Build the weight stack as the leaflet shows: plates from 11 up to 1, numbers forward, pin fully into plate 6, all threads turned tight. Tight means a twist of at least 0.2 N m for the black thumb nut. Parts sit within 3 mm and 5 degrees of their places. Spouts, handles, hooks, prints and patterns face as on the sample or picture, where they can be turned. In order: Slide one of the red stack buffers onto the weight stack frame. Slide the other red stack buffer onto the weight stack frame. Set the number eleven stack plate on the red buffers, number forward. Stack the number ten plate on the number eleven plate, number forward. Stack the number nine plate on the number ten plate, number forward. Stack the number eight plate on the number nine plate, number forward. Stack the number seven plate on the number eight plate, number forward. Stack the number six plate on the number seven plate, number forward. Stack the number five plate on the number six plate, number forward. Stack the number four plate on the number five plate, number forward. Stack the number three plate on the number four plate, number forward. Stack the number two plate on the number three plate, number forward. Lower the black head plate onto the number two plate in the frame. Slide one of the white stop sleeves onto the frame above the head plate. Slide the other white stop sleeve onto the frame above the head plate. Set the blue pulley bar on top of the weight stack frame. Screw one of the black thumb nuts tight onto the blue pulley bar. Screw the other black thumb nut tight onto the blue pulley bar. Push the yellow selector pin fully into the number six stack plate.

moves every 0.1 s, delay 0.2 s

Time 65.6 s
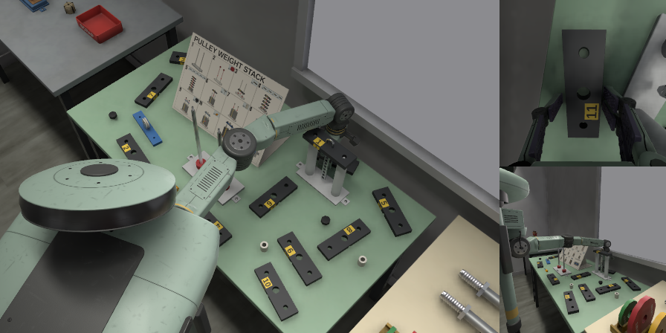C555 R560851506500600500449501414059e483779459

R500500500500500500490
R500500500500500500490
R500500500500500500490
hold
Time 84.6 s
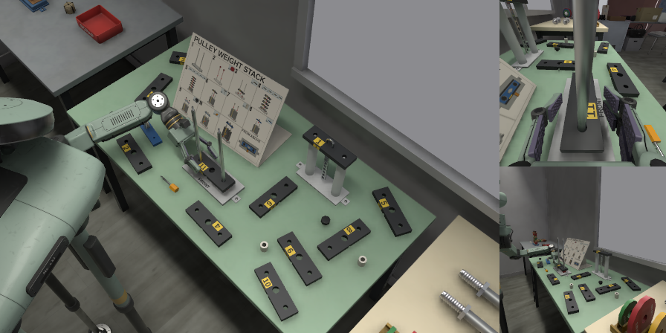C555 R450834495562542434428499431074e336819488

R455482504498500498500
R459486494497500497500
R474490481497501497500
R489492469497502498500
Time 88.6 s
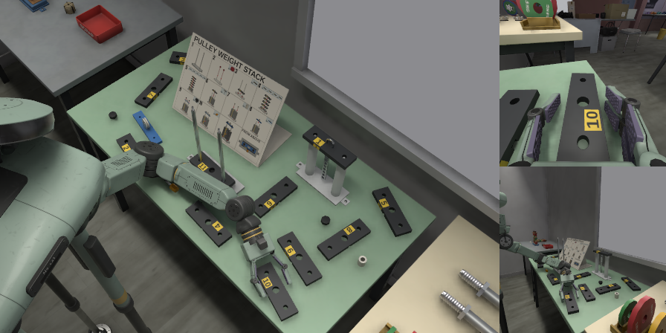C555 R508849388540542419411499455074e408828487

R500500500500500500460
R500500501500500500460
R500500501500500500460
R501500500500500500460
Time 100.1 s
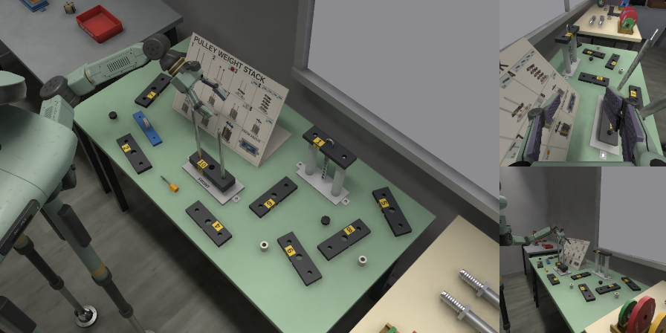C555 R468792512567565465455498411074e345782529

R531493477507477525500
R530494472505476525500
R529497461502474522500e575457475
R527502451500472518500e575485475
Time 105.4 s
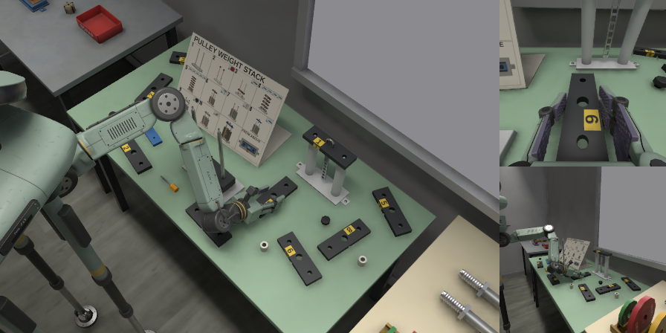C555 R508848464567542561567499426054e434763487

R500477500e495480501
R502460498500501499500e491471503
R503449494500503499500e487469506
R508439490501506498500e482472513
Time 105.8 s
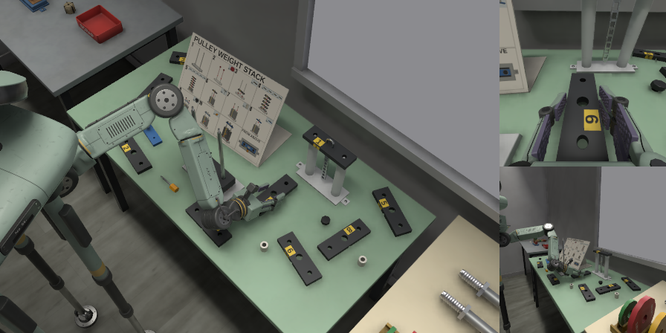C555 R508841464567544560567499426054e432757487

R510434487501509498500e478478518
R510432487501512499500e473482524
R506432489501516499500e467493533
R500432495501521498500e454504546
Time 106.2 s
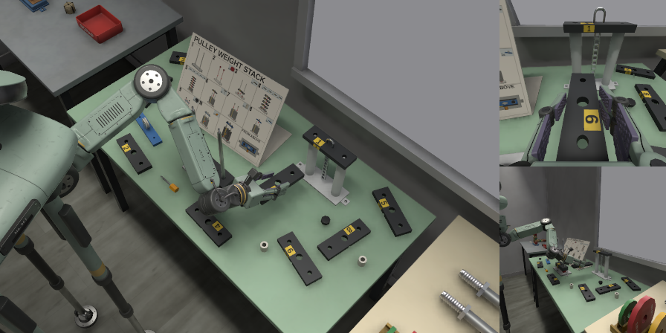C555 R511816459574544551557499418054e422747495

R494432501500526498500e441509551
R488434509501530498500e428504548
R482437512501532498500e421503542
R476445516501531498500e420504533
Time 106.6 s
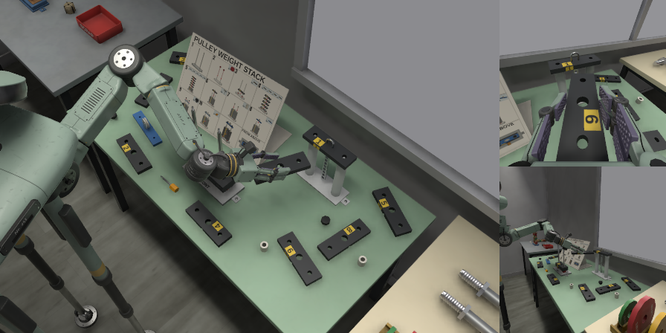C555 R509790459587545521525499403054e399748514

R473453517500529498500e424494519
R472462518500525498500
R472469517500521497500e448501506
R471475517500518498500e463533513
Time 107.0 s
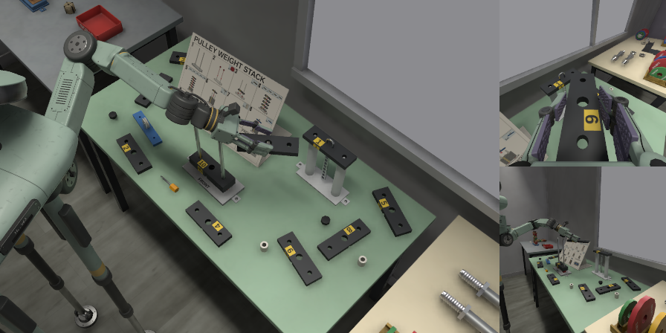C555 R497770466587544481479499402054e368745523

R468478520499518498500e474556516
R457481526499521498500e473569514
R447484530498523498500
R444490530498521498500
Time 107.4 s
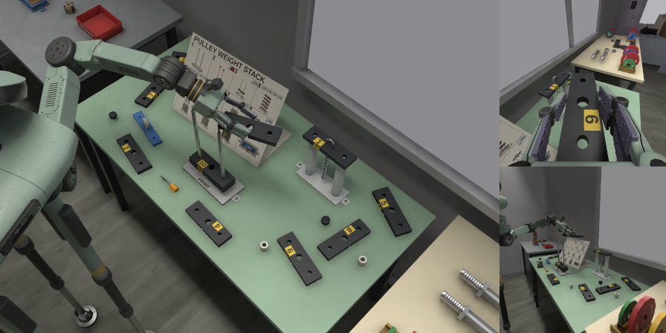C555 R484763474580545460455499410054e354764528

R448496527499518498500
R456503523499515498500
R466507518499512499500
R480510511499507500500
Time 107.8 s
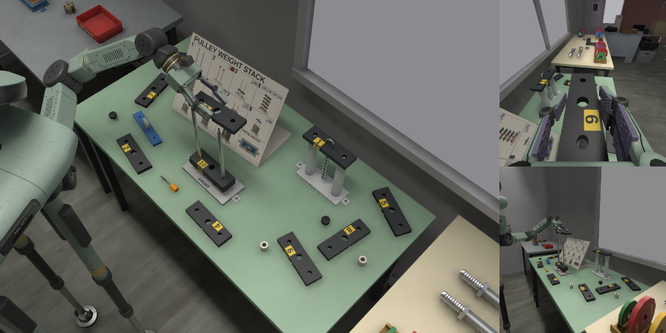C555 R462762486567543439433500426054e345784528

R491510504499504500500
R497505500
R499500500
hold
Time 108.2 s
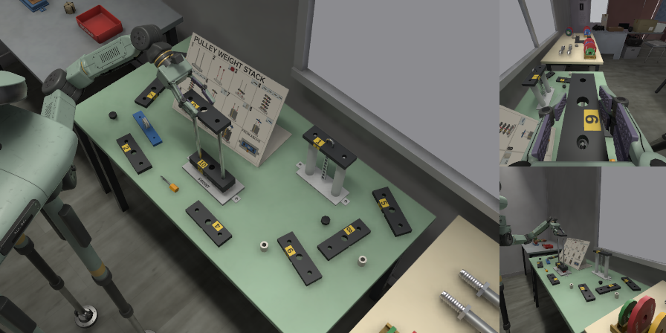C555 R457766488562543434428499431054e343789528

hold
R501504499499500499500
R502510498
R501513498
R499512499
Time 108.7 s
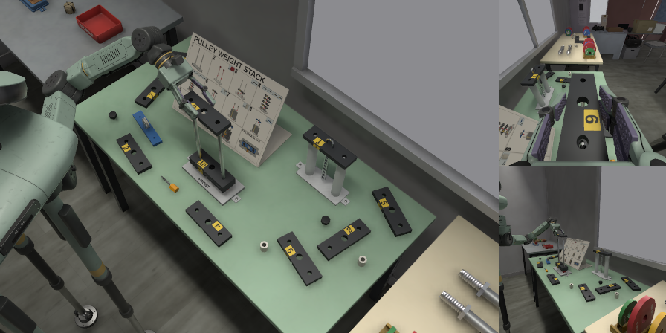C555 R457768488562543434428499431054e343791527

R499512500
R499513500
R499518500
R499524500
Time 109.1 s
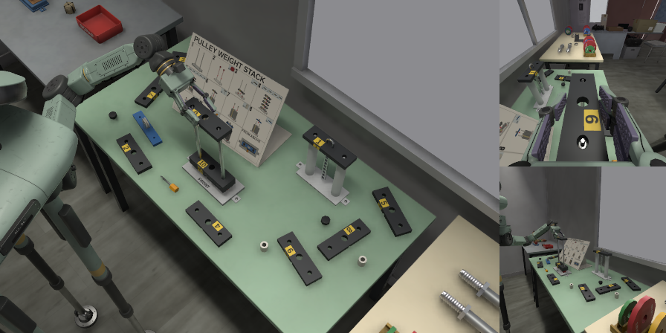C555 R457775488562543434428499431054e342795526

R499533500
R499540500
R499543500
R499544500
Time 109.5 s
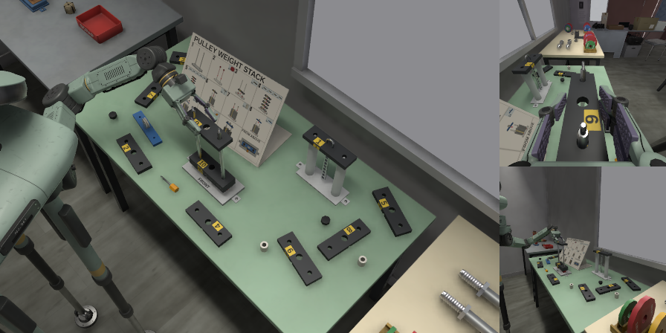C555 R457789488562542434428499431054e339805523

R499544500
R499545500
R499544500
R499543500
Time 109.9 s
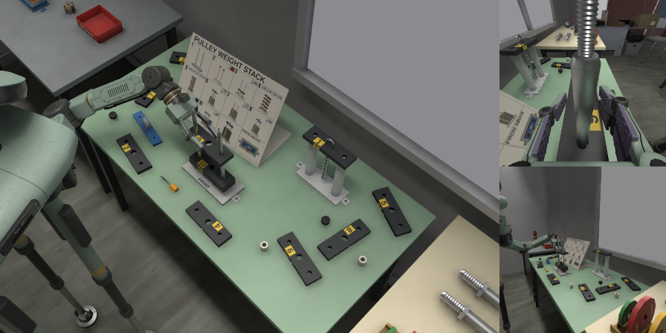C555 R457808488562542434428499431054e336817518

R499540500
R499534500
R499526500
R499517501
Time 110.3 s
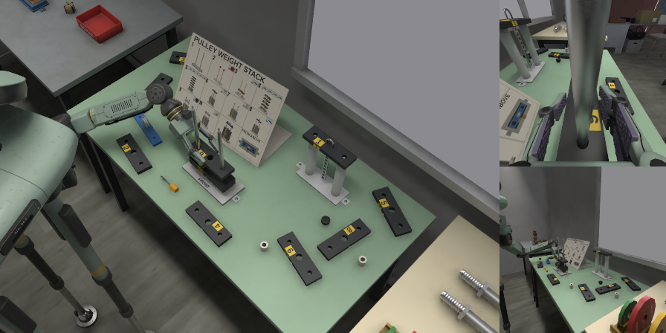C555 R457826488562542434428499431054e334826512

R499510501
R499506500
R499502500
hold
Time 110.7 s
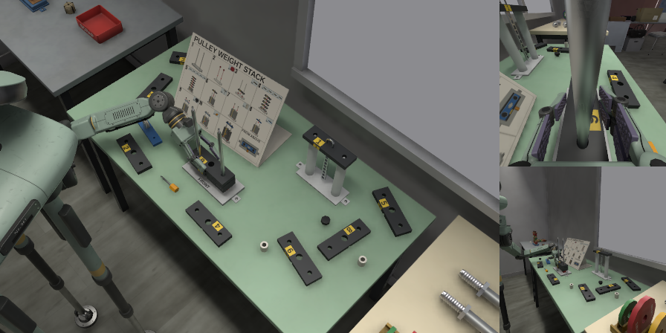C555 R457832488562542434428499431054e333829509

hold
R500502500500500500513
hold
R500501500
hold
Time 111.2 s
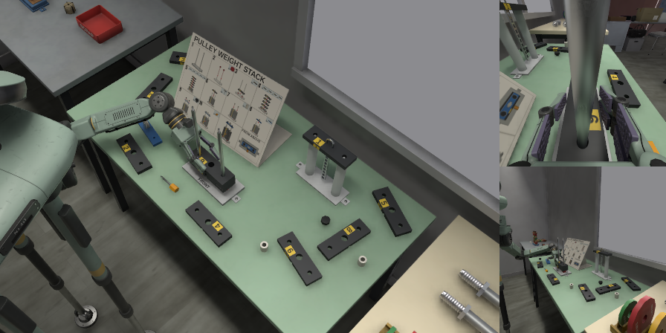C555 R457833488562542434428499431060e333829509

hold
hold
R497497503
R491491509
R486484515500500500507
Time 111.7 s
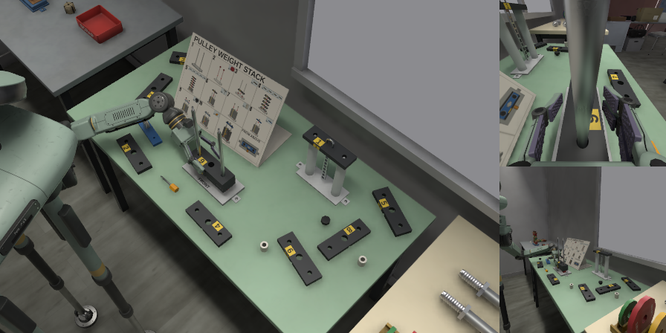C555 R457832488562542434428499431067e333829509

R482480519
R476478521501500501500
R466476523502500502500
R457476523503500503500
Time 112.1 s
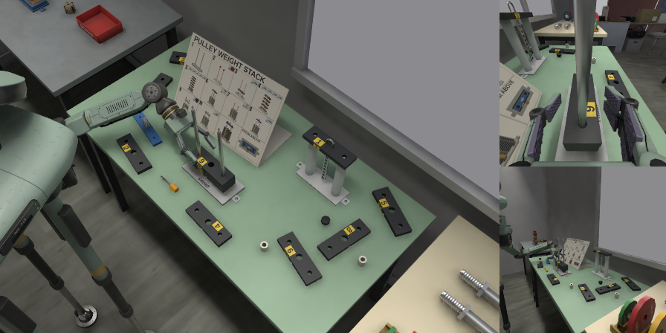C555 R449825496562543435428499431074e328824510

R451476523504501504500
R447476522504501504500
R444475522504501505500
R444476521505500505500
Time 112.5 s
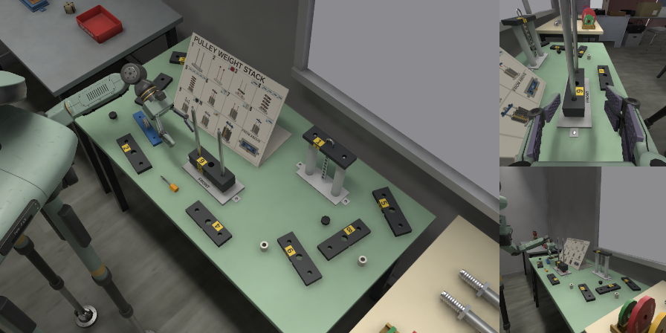C555 R430814505560549437428499431074e316816509

R445478521505500505500
R444477520505501505500
R444476519505501505500e474472490
R446473517505501505500
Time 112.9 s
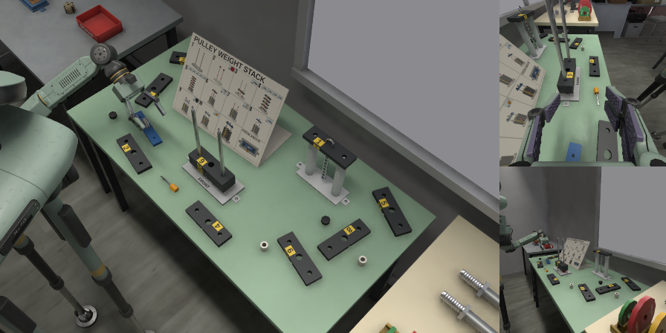C555 R406805514557558441428499430074e303807505

R448469515504501505500
R457466509503501504500e478460490
R470464501e481458491
R490464490
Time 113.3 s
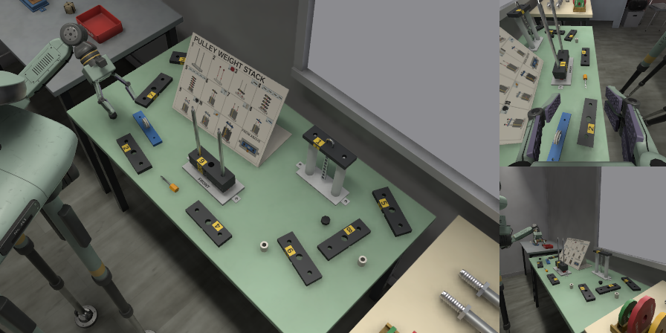C555 R385792520553565445428499431074e293794500

R509465480498500498500
R526468473496500496500
R539471468494500495500e510490512
R547475464493500494500
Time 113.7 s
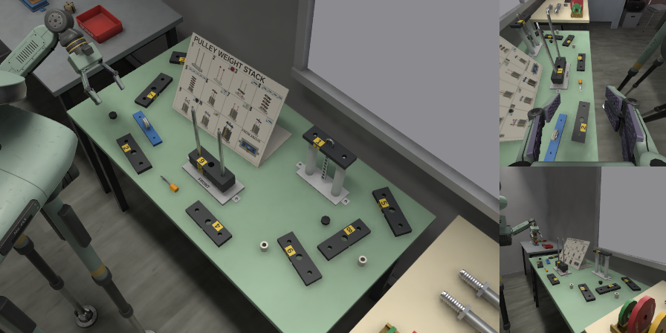C555 R387777513554563444428500431074e292785500

R551479464493500494500e522502521
R552480465493500493500e526505523
R552481467493500493500e526500522
R554482467493500493500e528495522
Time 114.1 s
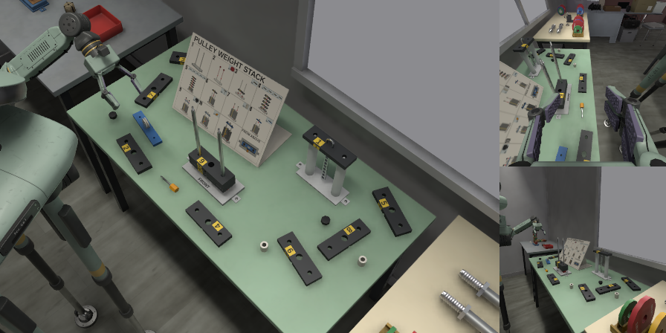C555 R407768498558553438428499431074e300783508

R555484470494499494500e533493523
R555486475494499494500e535491522
R554489481495499494500
R549495492496500496500
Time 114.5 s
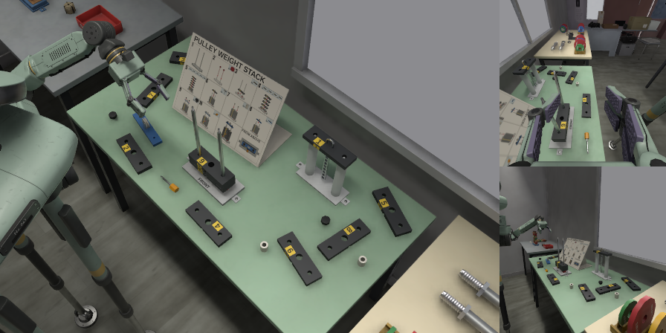C555 R429761486562543434427499431074e313779518

R539502506
R529508518500499500500
R521513526502499501500
R514513526503499501500
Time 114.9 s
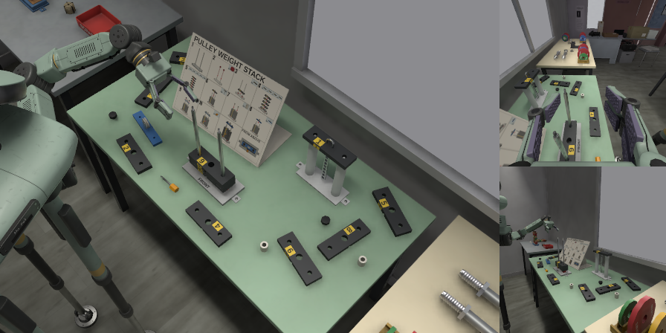C555 R446761486562539433427498432074e327777524

R509510520502499501500
R505506511
hold
R501500501
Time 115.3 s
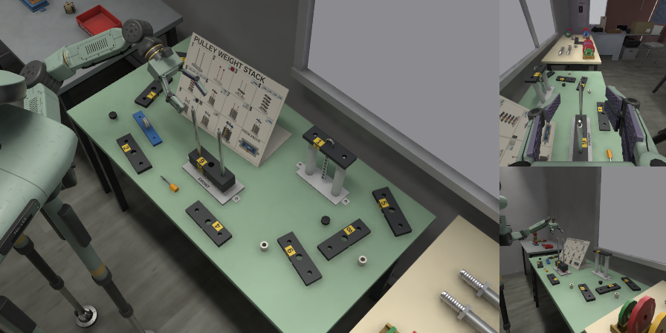C555 R450765495562542434428499431074e331777525

hold
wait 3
B499498499
B499496498
B498492497
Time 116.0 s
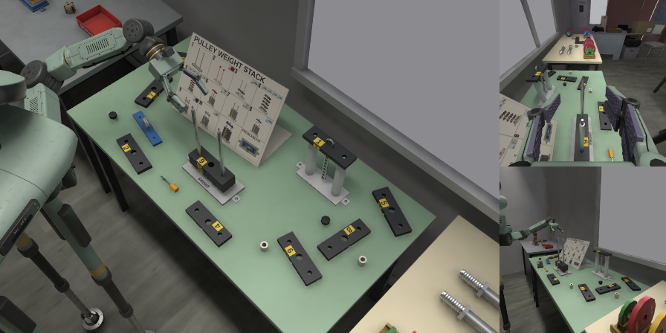C555 R451765495562542434428499431074e331777525

B498489496
B497486495
B496484493
B495481492
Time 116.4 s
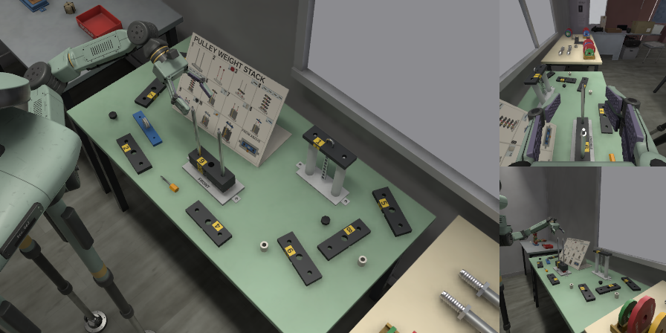C555 R455765491562542434427499432074e336777523

B495478490
B495475489
B494473488
B493470488
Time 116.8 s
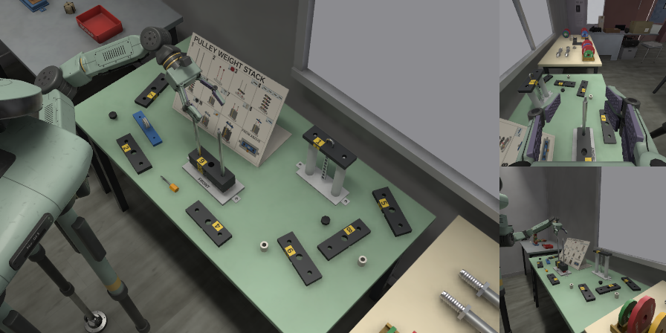C555 R466765483560542432425499434074e347777518

B492468487
B491465485
B491464484
B491462484
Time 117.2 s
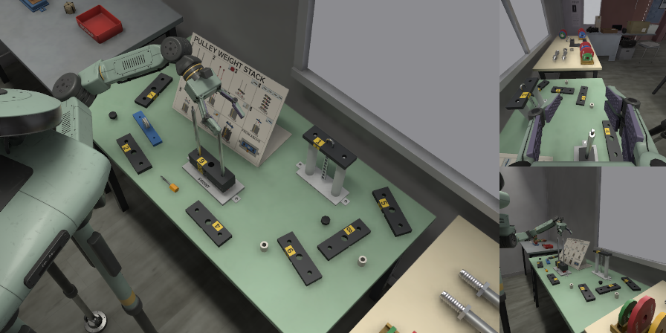C555 R481765470557542430423499437074e364777509

B491460483
B490458482
B489457482
B489455481
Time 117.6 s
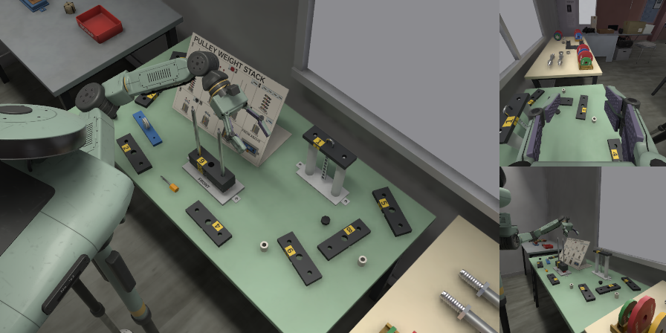C555 R499765453554542427420499441074e384777498

B489454481
B489453480
B489454480
B488453480
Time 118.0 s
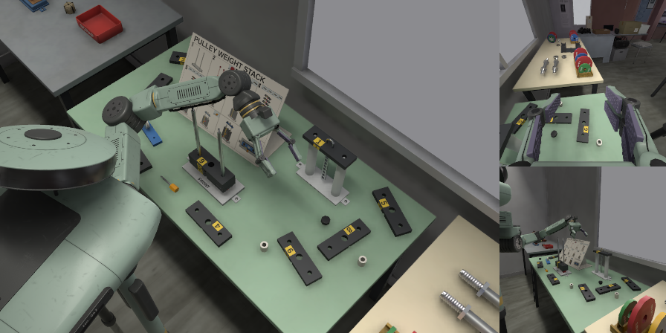C555 R518765432549542424416499445074e406777484

B488453480
B488453480
B489453480
B489454481
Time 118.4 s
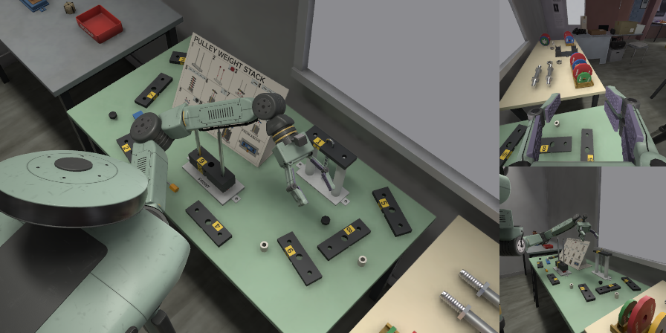C555 R537765409545542421413499450074e428777468

B489454481
B489455480
B489456481
B489457482
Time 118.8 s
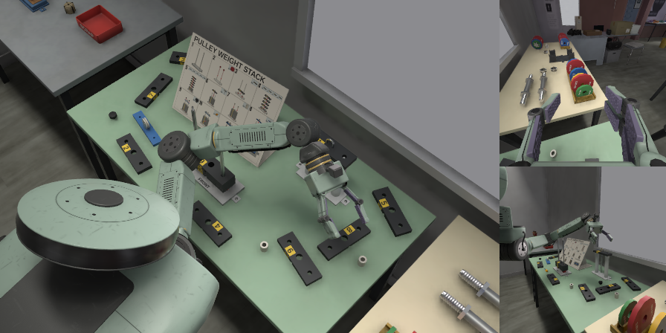C555 R554765386540542419411499455074e448777451

B490459483
B491460483
B491462484
B491464485
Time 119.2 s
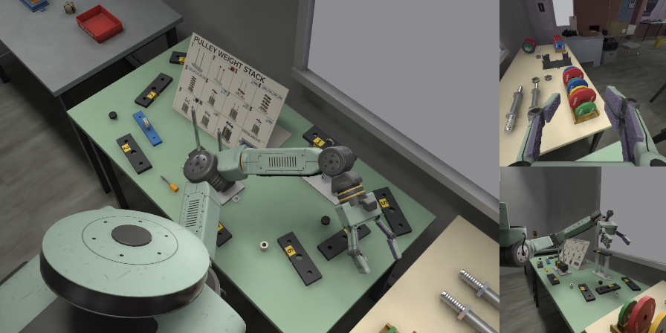C555 R568765365536542417408499460074e466777435

B492466485
B493468486
B493471487
B493473489
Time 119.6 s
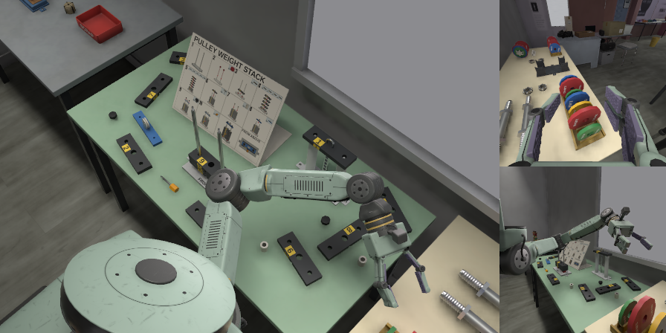C555 R580765344532542415407499464074e480777421

B494475490
B495478491
B496481492
B496484493
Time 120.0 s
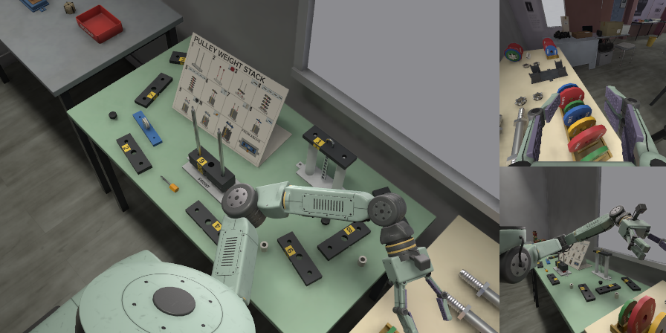C555 R587765333530542414406499467074e490777410

B497488494
B498491496
B499494497
B499496499
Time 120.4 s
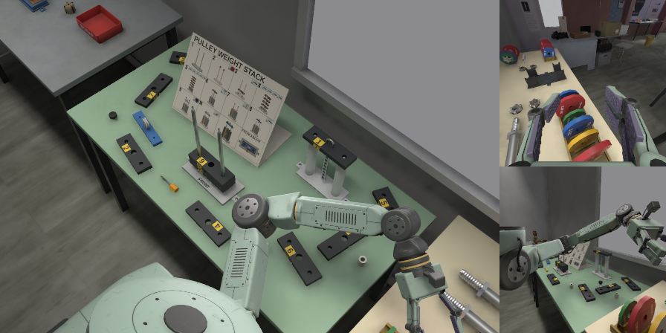C555 R590765325528542414405499468074e495777404

hold
hold
hold
hold
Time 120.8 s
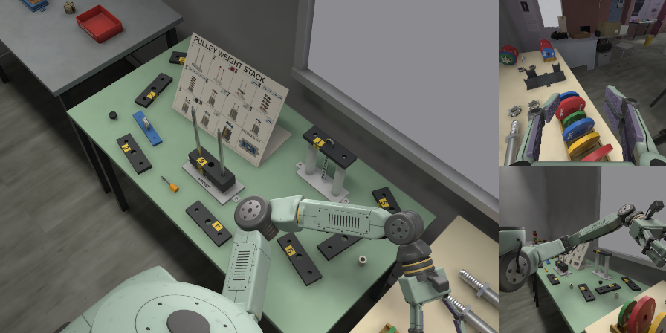C555 R591765324528542414405499469074e496777403

hold
R499494505500499500500
R497490512500498500500
R493495526500496500500
R490505538500495500500
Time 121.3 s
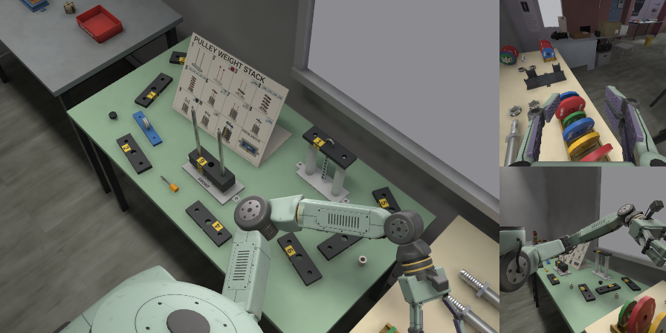C555 R591764326529542414405499468074e495776403

R488515549500493500500
R486522554500491500500
R484526556500489500500
R483527555500487500500e457516495
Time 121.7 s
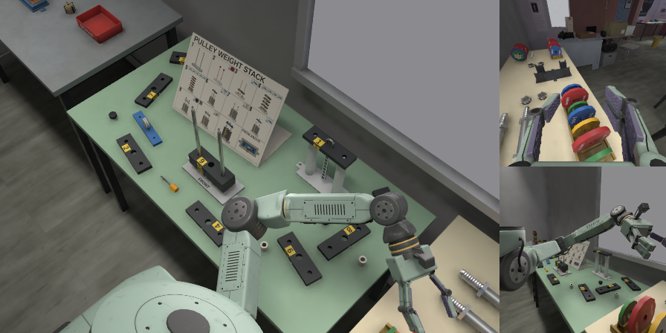C555 R586767342537542417409499460074e482783404

R482528554500484501500
R480529553500481501500
R478529551500477500500
R476530550501474500500
